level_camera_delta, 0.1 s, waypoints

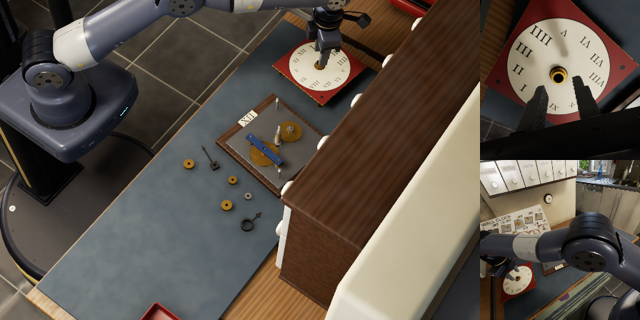R 218 1381 1092, 0 100 0, 17 0 -99, 34. Base. Camera 1478, 1 87 50, 100 -1 0

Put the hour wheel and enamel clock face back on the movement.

R501513502500490499500 B500500500
